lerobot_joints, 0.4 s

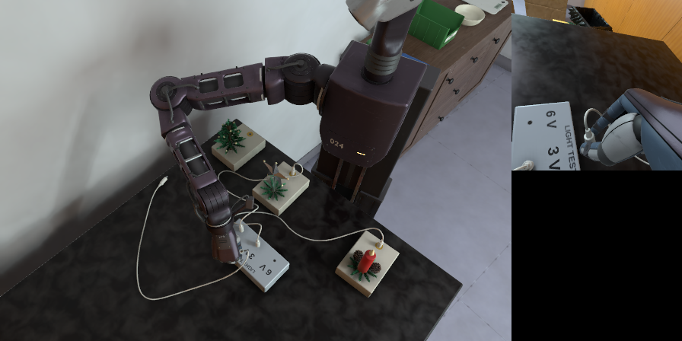R joints 78 61 -101 118 72 -48 34, 407 -144 1128, -31 7 -95, 82 53 -23, 3, tips 13 26 105, 14 46 106, 5 37 56, -8 35 50, -18 34 45. Torso joints 927. Base. Camera 735 93 2071, -50 -28 -82, -50 87 0
{"j1.pos": 77.8, "j2.pos": 60.8, "j3.pos": -100.9, "j4.pos": 118.1, "j5.pos": 72.1, "j6.pos": -47.6, "j7.pos": 33.8, "grip.pos": 4, "thumb_x.pos": 13.2, "thumb_y.pos": 25.6, "thumb_z.pos": 105.1, "index_x.pos": 13.5, "index_y.pos": 45.9, "index_z.pos": 105.7, "middle_x.pos": 5.3, "middle_y.pos": 37.0, "middle_z.pos": 56.2, "ring_x.pos": -8.4, "ring_y.pos": 35.3, "ring_z.pos": 49.8, "little_x.pos": -18.3, "little_y.pos": 34.3, "little_z.pos": 45.2, "t1.pos": 926.7, "forward.pos": 0.0, "left.pos": 0.0, "turn_left.pos": 0.0}

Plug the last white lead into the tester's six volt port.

{"j1.pos": 70.6, "j2.pos": 62.5, "j3.pos": -98.5, "j4.pos": 114.7, "j5.pos": 92.0, "j6.pos": -34.1, "j7.pos": 18.1, "grip.pos": 0, "thumb_x.pos": 14.2, "thumb_y.pos": 34.0, "thumb_z.pos": 103.6, "index_x.pos": 14.4, "index_y.pos": 38.7, "index_z.pos": 103.4, "middle_x.pos": 5.3, "middle_y.pos": 37.0, "middle_z.pos": 56.3, "ring_x.pos": -8.5, "ring_y.pos": 35.6, "ring_z.pos": 49.0, "little_x.pos": -18.1, "little_y.pos": 34.6, "little_z.pos": 45.0, "t1.pos": 926.7, "forward.pos": -0.1, "left.pos": 0.1, "turn_left.pos": 0.0}
